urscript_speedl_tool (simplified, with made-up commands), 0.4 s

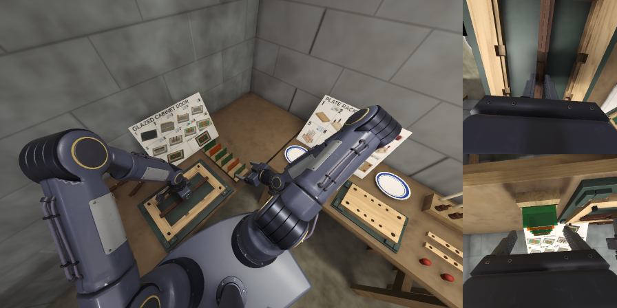R 70 683 392, -58 57 58, -71 0 -71, 98. L -226 738 280, 1 100 1, -70 0 71, 17. Base. Camera 768, 0 81 58, 100 0 0

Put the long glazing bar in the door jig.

right: speedl(in_tool([0.000, 0.000, 0.000, 0.00, 0.00, 0.00]), a=5)
right: rq_move(28)
left: speedl(in_tool([0.008, 0.001, 0.014, 0.00, 0.00, 0.00]), a=5)
left: rq_move(232)
set_base([0.000, 0.000, 0.000])
